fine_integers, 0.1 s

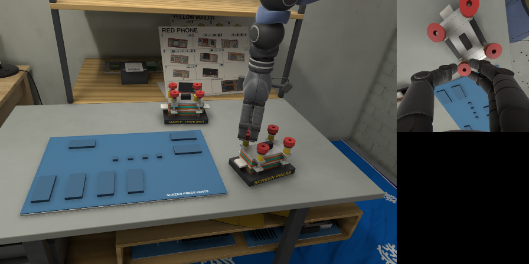R 615 -247 120, 0 0 -100, -65 76 0, 21, tips 0 -22 177, 15 21 177, -15 22 178. Base. Camera 170 296 522, 66 -54 -52, -60 -80 7
61456,-24713,11985,10877,-29463,35,2086,0,-2213,17651,1517,2059,17724,-1517,2186,17759,0,0,0

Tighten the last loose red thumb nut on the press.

61482,-24709,12434,10711,-29533,27,2600,0,-2513,17651,1517,2459,17724,-1517,2486,17759,3,3,3
